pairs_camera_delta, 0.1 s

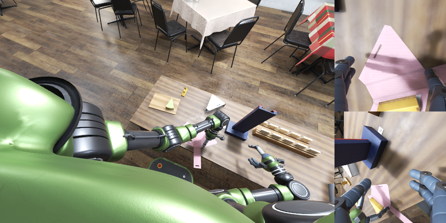R 514 256 746, -12 -11 99, 18 98 13, 71, tips 0 -45 145, 12 44 146, -12 44 146. L 291 189 885, 9 42 90, -53 79 -31, 126, tips 0 75 145, 12 -74 146, -12 -74 146. Base. Camera 1655, 0 -47 -88

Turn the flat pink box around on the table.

R: position x=+0 y=+0 z=+0 grip=+1 thumb thumb_x=+0 thumb_y=+0 thumb_z=+0 index index_x=+0 index_y=+0 index_z=+0 middle middle_x=+0 middle_y=+0 middle_z=+0 | L: position x=+12 y=+12 z=-2 rotation rx=-1.5 ry=+6.4 rz=+20.9 thumb thumb_x=+0 thumb_y=+0 thumb_z=+0 index index_x=+0 index_y=+0 index_z=+0 middle middle_x=+0 middle_y=+0 middle_z=+0 | base forward=+0 left=+0 turn_left=+0.0
